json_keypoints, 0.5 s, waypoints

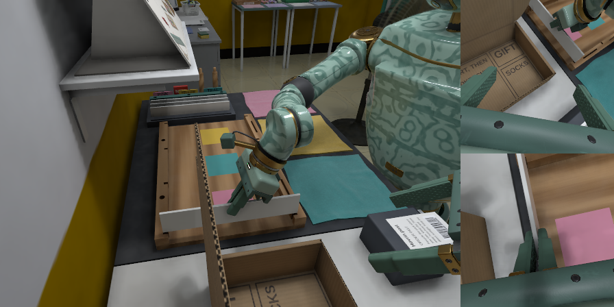R 699 14 84, 48 -13 -87, -26 -97 0, 5. L 601 274 243, 35 -61 -71, -87 -50 1, 110. Base. Camera 885 407 522, -35 -75 -57, -91 42 -1
{"right": {"points": [641.4, 29.0, 188.1, 702.6, 25.9, 84.1, 696.0, 1.4, 84.1]}, "left": {"points": [559.5, 347.2, 327.6, 545.2, 241.2, 242.9, 657.8, 306.2, 242.2]}, "base": [0.0, 0.0, 0.000]}

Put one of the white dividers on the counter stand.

{"right": {"points": [640.9, 28.7, 183.3, 701.6, 23.2, 79.5, 696.4, 3.6, 79.4]}, "left": {"points": [559.4, 347.2, 327.7, 545.1, 241.2, 243.0, 657.6, 306.2, 242.3]}}
